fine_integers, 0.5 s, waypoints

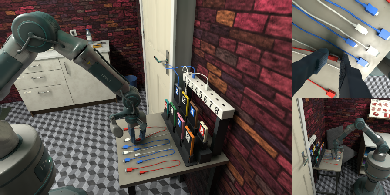R 596 -11 760, -3 0 -100, -97 -24 3, 29. Base. Camera 559 -602 1360, 15 84 -52, 97 -22 -6
59570,-1110,76002,24619,-19258,-417,2942,0,0,0

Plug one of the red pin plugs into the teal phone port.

59630,-903,75918,24622,-19224,-375,4443,18,-15,-1
